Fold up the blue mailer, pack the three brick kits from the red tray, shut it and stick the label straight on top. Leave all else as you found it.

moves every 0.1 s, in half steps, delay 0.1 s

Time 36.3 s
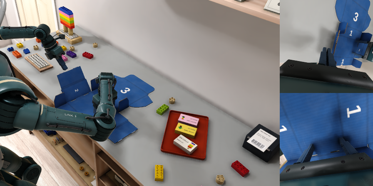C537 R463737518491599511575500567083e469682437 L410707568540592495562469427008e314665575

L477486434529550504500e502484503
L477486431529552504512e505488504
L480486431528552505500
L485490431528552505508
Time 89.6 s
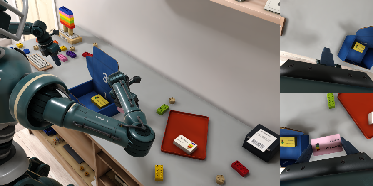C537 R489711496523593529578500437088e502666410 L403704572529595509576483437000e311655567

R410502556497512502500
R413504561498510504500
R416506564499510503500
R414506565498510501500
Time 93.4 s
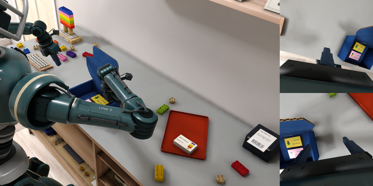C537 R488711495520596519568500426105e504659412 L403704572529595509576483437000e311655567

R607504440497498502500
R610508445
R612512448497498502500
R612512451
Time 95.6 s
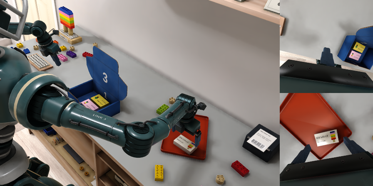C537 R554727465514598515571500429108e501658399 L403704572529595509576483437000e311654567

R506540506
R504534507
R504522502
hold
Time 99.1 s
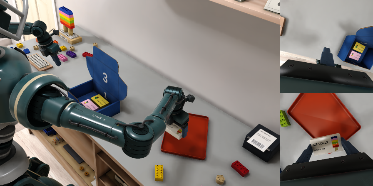C537 R539717472515598515570500429088e500654396 L403704572529595509576483437000e311655567

R378486549501502502497
R377486547501504502497
R379486546499504503497
R378486549499502503497
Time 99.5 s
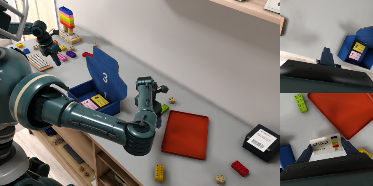C537 R510714483516598514568500427088e502656402 L403704572529595509576483437000e311655567

R382488553500502500497
R388490559500502500497e513520590
R396494568e507524606
R405498574501504502500e497524618
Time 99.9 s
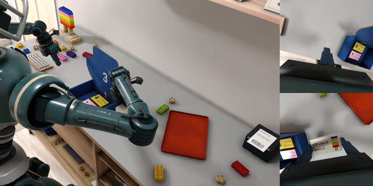C537 R486711495516598514567500426088e505661421 L403704572529595510576483437000e311654567

R412504581500504500497e489522623
R417504588500502500497
R421506590500502500497
R422506591501502502497
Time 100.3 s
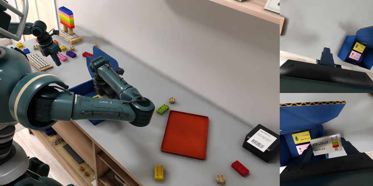C537 R467712513516598513566500425088e500666447 L403704572529595509576483437000e311655567

R420506593501502502497
R426504584500502500497
R454502553500502500497
R482502520503500501497
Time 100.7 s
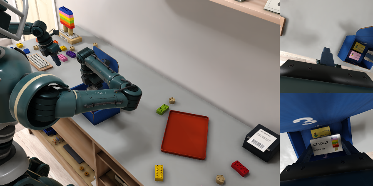C537 R453713529516598513564499423088e491668464 L403704572529595509576483437000e311655567

R500500500503500501497
R502500496500500500497
R502500499500500500497
R500506500500498500497
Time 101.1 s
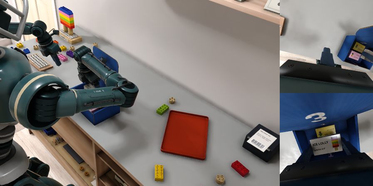C537 R451713532516598513564500423088e490668467 L403704572529595509576483437000e311655567

R500538500500498500497
R500570500500500500497e494528492
R500572500500500500497e494526492
R500554500500500500497e496520493
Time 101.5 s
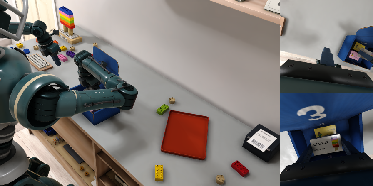C537 R451723532516598513564500423088e489673466 L403704572529595509576483437000e311654567

R500536500500500500497e497514495
R500524500500500500514
R500512500
hold
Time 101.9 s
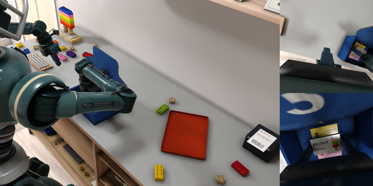C537 R451730532516598513564500424094e488675465 L403704572529595509576483437000e311654567

hold
hold
hold
R500452500
R500408500
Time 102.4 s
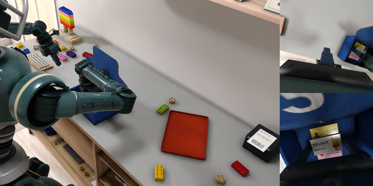C537 R451730532516598513564499424102e488675465 L403704572529595509576483437000e311654567

R500416500
R500454500
R500480500
hold
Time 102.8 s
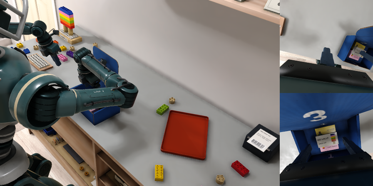C537 R451715532516598513564500424102e489669467 L403704572529595509576483437000e311654567

hold
hold
B498503495
B494509482
R500500500 B489518465
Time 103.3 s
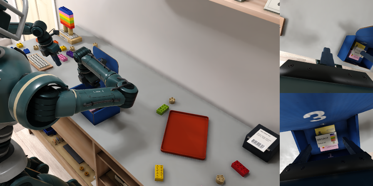C537 R451715530516598513563500422102e488669465 L404704572529595509574483435000e311654568

B485525452
B483529446
B484526450
B487521460
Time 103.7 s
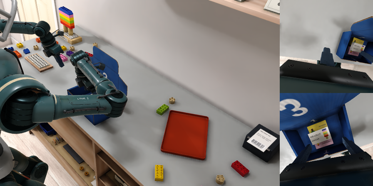C537 R449714521518598510551500414102e476669450 L408704568531595504564483425000e317654578

B493512476
hold
hold
hold
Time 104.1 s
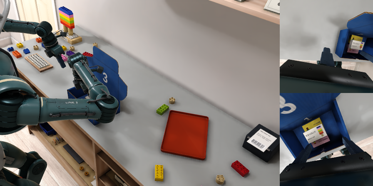C537 R448715518518598509547500412102e473669446 L410704567531595503561483422000e319654581

hold
hold
hold
R542474486507480500493 L512490497479490505510
R584448470515462497486 L523480492457478507509
